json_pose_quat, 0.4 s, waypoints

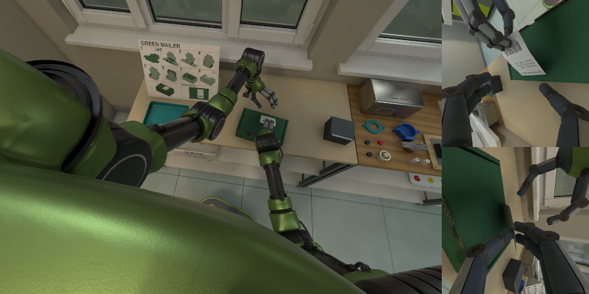R 577 13 149, 92 11 -39, 38 4 92, 0, tips 0 -8 145, 12 4 146, -12 5 146. L 660 56 171, -17 -72 -68, 20 65 -74, 80, tips 0 49 145, 12 -48 147, -12 -48 147. Base. Camera 86 25 909, 35 17 -92, 43 -90 0
{"right": {"position": [0.577, 0.013, 0.149], "rotation": [0.369, 0.554, 0.621, 0.414], "gripper": 0.000, "thumb": [0.000, -0.008, 0.145], "index": [0.012, 0.004, 0.146], "middle": [-0.012, 0.005, 0.146]}, "left": {"position": [0.660, 0.056, 0.171], "rotation": [0.039, -0.125, -0.907, 0.401], "gripper": 0.080, "thumb": [0.000, 0.049, 0.145], "index": [0.012, -0.048, 0.147], "middle": [-0.012, -0.048, 0.147]}, "base": [0.000, 0.000, 0.000]}

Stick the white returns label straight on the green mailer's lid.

{"right": {"position": [0.562, 0.011, 0.107], "rotation": [0.308, 0.589, 0.664, 0.344], "thumb": [0.000, 0.001, 0.140], "index": [0.012, -0.005, 0.142], "middle": [-0.012, -0.003, 0.143]}, "left": {"position": [0.631, 0.009, 0.156], "rotation": [0.037, -0.121, -0.907, 0.401], "thumb": [0.000, 0.049, 0.146]}}
